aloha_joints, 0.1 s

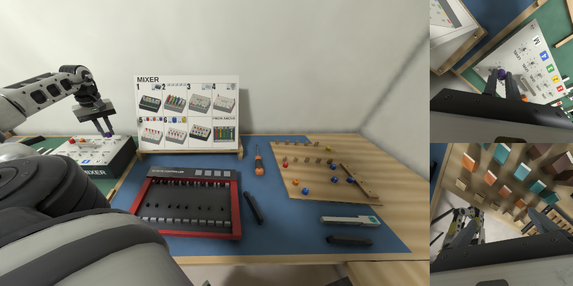R joints 34 101 -12 119 -71 104 -153, 293 -407 247, 0 0 -100, 0 -100 0, 110. L joints 90 108 -84 73 -91 96 -135, 198 691 144, 0 -1 -100, -99 17 0, 18. Torso joints 389. Base. Head 40 37. Camera 106 56 456, 61 51 -61, 64 -77 0
[1.570, 1.891, -1.467, 1.280, -1.597, 1.675, -2.355, 0.16, 0.591, 1.764, -0.214, 2.072, -1.236, 1.822, -2.675, 1.00, 0.389, 0.000, 0.000, 0.000, 0.699, 0.650]

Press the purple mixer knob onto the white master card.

[1.568, 1.883, -1.466, 1.275, -1.599, 1.670, -2.353, 0.00, 0.591, 1.765, -0.214, 2.073, -1.236, 1.822, -2.675, 1.00, 0.389, 0.000, 0.000, 0.000, 0.699, 0.650]
